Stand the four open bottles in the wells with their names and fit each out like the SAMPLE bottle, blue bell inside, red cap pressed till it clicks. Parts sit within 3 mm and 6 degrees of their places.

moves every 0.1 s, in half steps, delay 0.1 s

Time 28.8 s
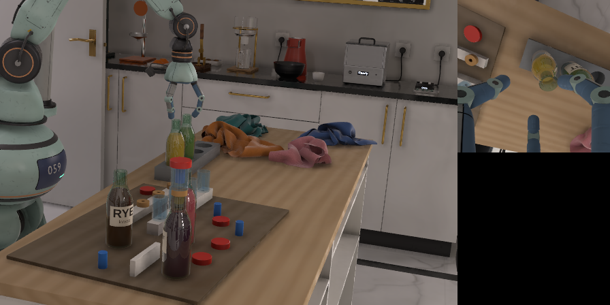C514 R472599744500600501547499588071t500456647i538522647m462522646e407481728

R483500389498520502500
R483500391498520502500
R483500391500520500500
R483500389498520500500
R483500389498520502500
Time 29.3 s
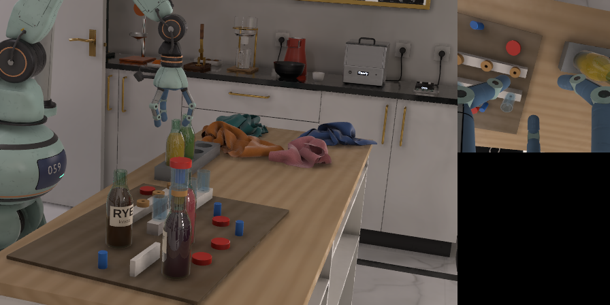C514 R467599714500600501563499578071t500456647i538522647m462522646e402478718

R483500391498520502500
R485500392498520500500
R483500389498520500500
R483500391498520502500
R485500392498520502500
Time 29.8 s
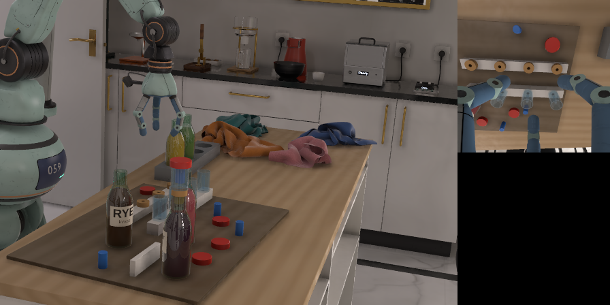C514 R463599684501600501576499564071t500456647i538522647m462522646e401479708

R486500388498520500500
R483500389498520500500
R483500391498520502500
R485500392498520502500
R485500392498520500500
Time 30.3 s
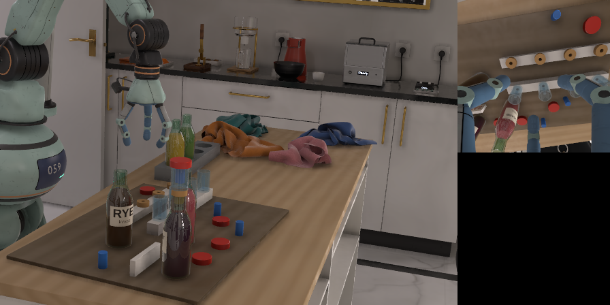C514 R458599653500600501587500549071t500456647i538522647m462522646e403483695

R483500389498520500500
R483500391498520500500
R485500392498520500500
R487502404498518500500
R488504421498514502500
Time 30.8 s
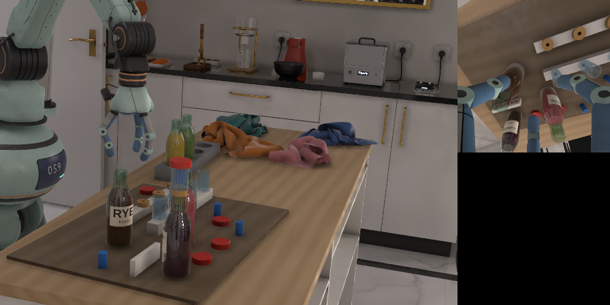C514 R454599624500600501595499532071t500456647i538522647m462522646e405491680

R492504444498510502500
R494502464498508500500
R497502483
hold
hold
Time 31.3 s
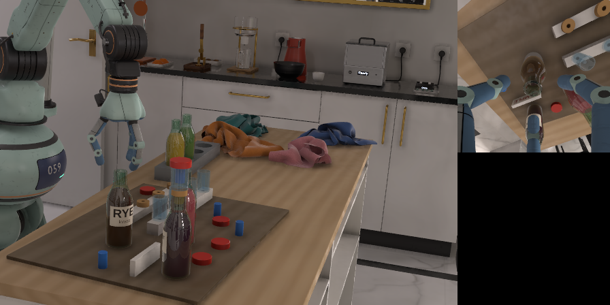C514 R451600610500600500597500523071t500456647i538522647m462522646e405497672

hold
R500518500t500512500i490494500m510494500
R500534498
R500538498t500512500i490494500m510494500
R500528498t500512500i489494500m510495500
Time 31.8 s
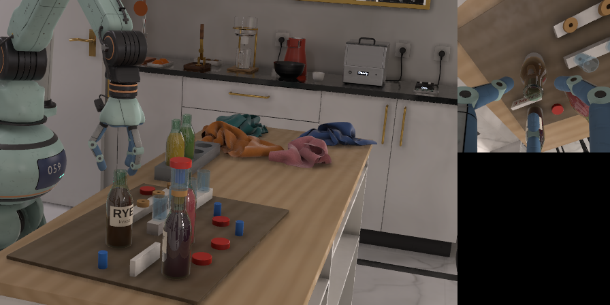C514 R451604610500600500597500523056t500465647i532518647m468518646e406498671

R498520502t500512500i490494500m510495500
R500508502t500512500i489494500m510495500
R500502500t500506500i495497500m509495500
Rt500501500i495497500m504498500
Rt500502499i498499499m501500500
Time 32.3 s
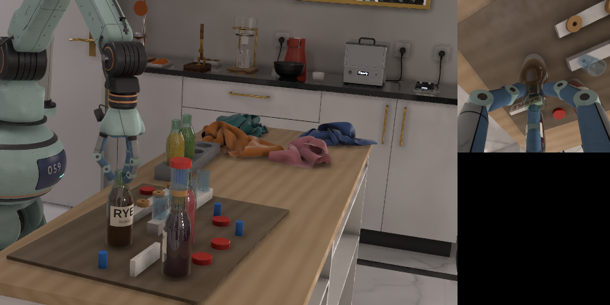C514 R451608610500600500597500523027t500480647i519511647m481511647e407500670

Rt500511495i488493494m510494495
Rt500519491i479488487m520489488
Rt500522489i475486484m524486484
R500498500i475485484m524486484
R500492500t500521489i474484483m524485484
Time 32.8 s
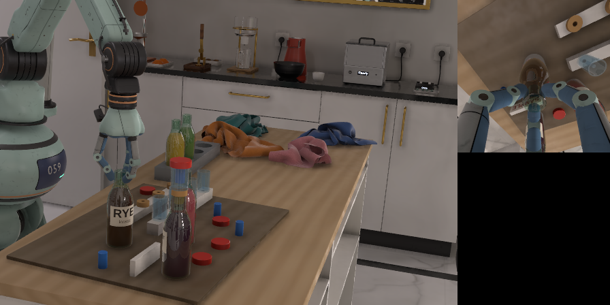C514 R451608610500600500597500523023t500482646i517510646m483510646e407500669

R501482504
R504464513
R506450525i475485484
R512434545
R517428564
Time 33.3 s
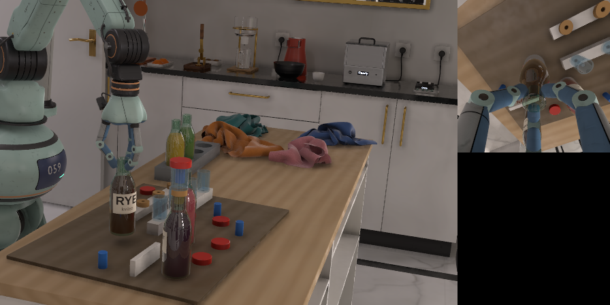C514 R452600614500600500597500523023t500482646i517510646m482510646e406496673

R519430577
R520436579
R524454582i476484485m524486485
R527474590
R527490598
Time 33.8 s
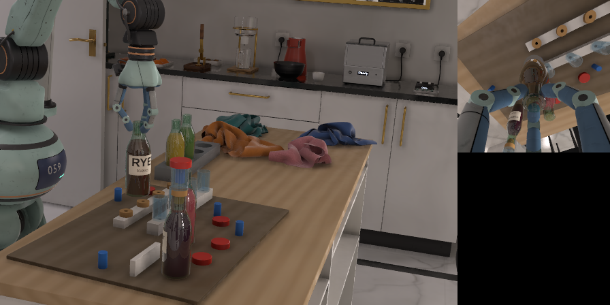C514 R458585635500600499597500523023t500482646i517510646m482510646e402485688

R528496603
R530498605t500520490i477485485m523487486
R532498605
R532500605
R532504605t500519490i478485485m522487486
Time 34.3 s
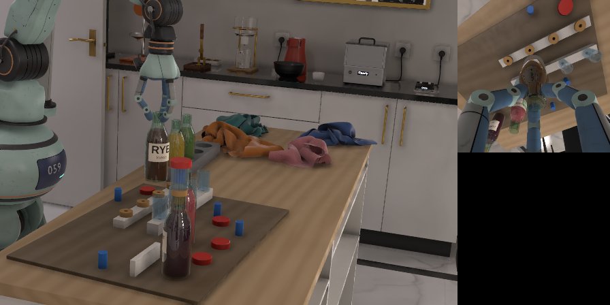C514 R467585663500600499597500523023t500482646i517510646m483510646e401480701

R532504605
R534504606
R534504606
R532506603
R532506605
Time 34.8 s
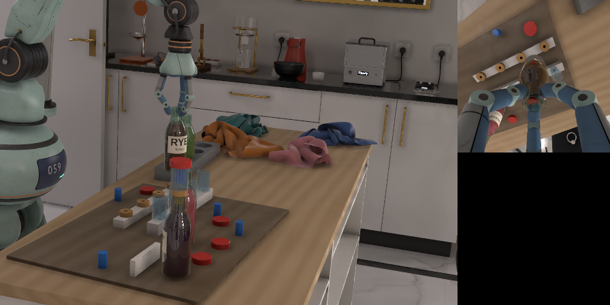C514 R476587692500600499597501523023t500482646i517510646m482510646e403479711

R532504605
R532504603
R532506605
R532506605
R532504607
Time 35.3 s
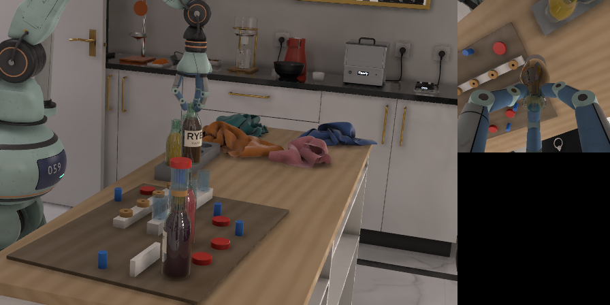C514 R484589721499600500597501523023t500482646i517510646m482510646e408481719

R530504605500500498500
R528506607
R526506606
R525504608
R521504609
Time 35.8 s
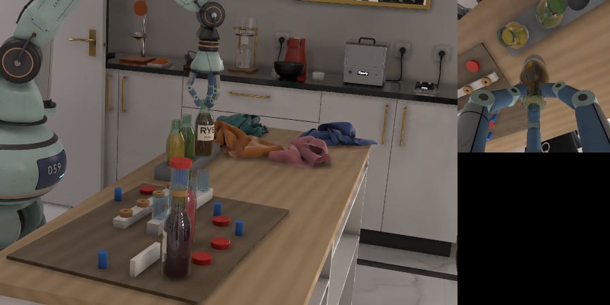C514 R492591751499600499597501523023t500482646i517510646m482510646e416487730

R517504607
R516504606
R511504608
R505506609
R500506612
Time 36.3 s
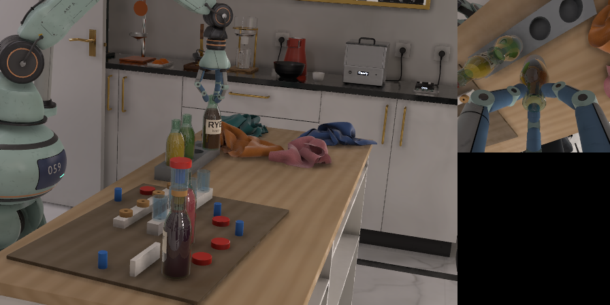C514 R496593780499600499597501523023t500482646i517510646m482510646e423495744

R495504609
R490504604
R486506591
R484506576502500498500
R487506552
